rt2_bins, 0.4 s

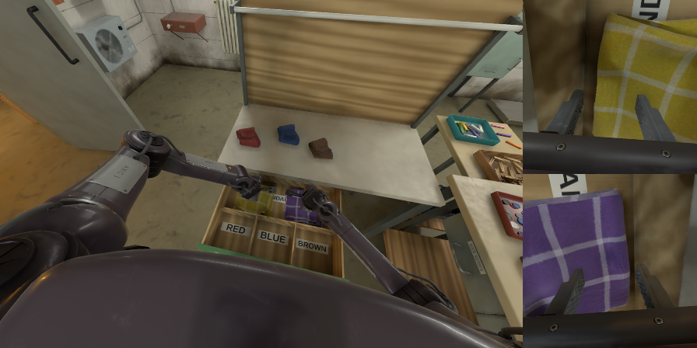R 536 -116 721, 50 0 -86, 86 -1 50, 60. L 537 121 719, 51 -1 -86, -86 1 -51, 60. Base. Head 12 56. Camera 126 14 1478, 54 11 -83, 20 -98 0

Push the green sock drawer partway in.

0 115 128 161 127 137 127 117 115 128 162 129 138 128 117 128 128 128 128 128
